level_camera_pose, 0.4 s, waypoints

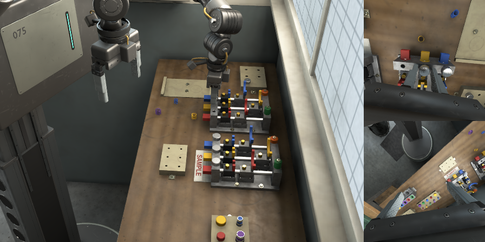R -143 558 824, 0 100 0, 53 0 85, 110. L 115 877 1211, 0 100 0, 21 0 98, 33. Base. Camera 964, 0 63 78, 100 0 0
R464640456500600500553500585110 L529719553500600500521500598033 B500500500

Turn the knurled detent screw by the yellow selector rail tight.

L529719552500600500478500598000
